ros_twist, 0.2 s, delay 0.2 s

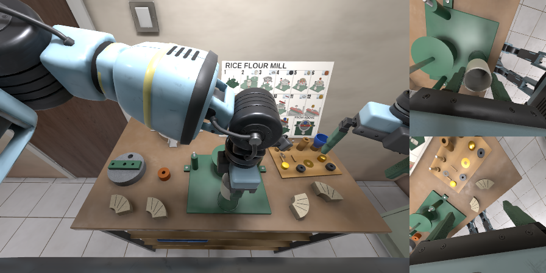R 369 -341 201, 0 0 -100, -53 -85 0, 110. L 348 -71 126, -1 0 -100, -100 1 1, 55. Base. Head 0 47. Camera 183 0 475, 68 0 -73, 0 -100 0

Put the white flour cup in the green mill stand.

right_twist: {linear: {x: 0.000, y: 0.000, z: 0.000}, angular: {x: 0.00, y: 0.00, z: 0.00}}
right_gripper: {position: 0.110}
left_twist: {linear: {x: 0.000, y: 0.000, z: -0.035}, angular: {x: 0.00, y: 0.00, z: 0.00}}
left_gripper: {position: 0.052}
cmd_vel: {linear: {x: 0.000, y: 0.000}, angular: {z: 0.00}}
head: {pan: 0.00, tilt: 0.00}
